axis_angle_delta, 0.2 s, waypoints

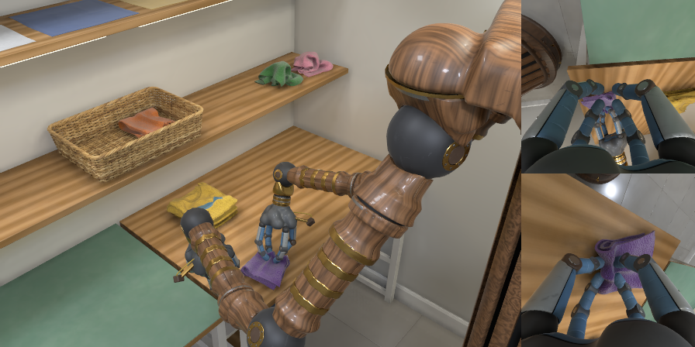R 656 -4 26, -15 39 -91, 43 85 29, 29, tips 0 -23 180, 24 0 180, 0 25 180, -25 0 179. L 643 253 140, 17 -30 -94, 72 69 -9, 28, tips 0 24 179, 24 0 179, 0 -24 179, -24 0 179. Base. Camera -210 918 1196, 59 -59 -55, -72 -69 -3

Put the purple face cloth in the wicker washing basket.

right position: -0.1 0.2 -0.2; rotation: 0.94 0.33 0.00 1.7; gripper: 1.0; thumb: 0.0 0.7 -0.1; index: -0.5 0.0 -0.1; middle: 0.0 -0.7 -0.1; ring: 0.6 0.0 -0.1
left position: 0.0 0.0 0.0; gripper: 2.9; thumb: 0.0 0.0 0.0; index: 0.0 0.0 0.0; middle: 0.0 0.0 -0.1; ring: 0.0 0.0 0.0
base: 0.0 0.0 0.0
